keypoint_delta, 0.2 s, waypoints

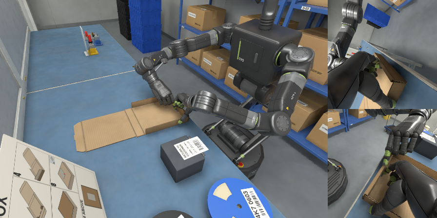R 38 571 768, 29 94 16, 55 -2 -84, 64, tips 16 -9 122, 15 96 126, 6 43 74, -10 40 66, -21 39 59. L 84 551 671, -42 89 18, 1 20 -98, 74, tips 13 14 121, 13 -107 123, 6 -43 74, -10 -40 66, -22 -39 59. Base. Camera 1386, 1 62 78, 100 -2 0

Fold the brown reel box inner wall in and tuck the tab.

R505503500505499489490501515t499501500i501495501m500500499r500500500l500500500 L498508504501497513502505483t500496501i504504502m500500500r500500500l500500500 B500500500
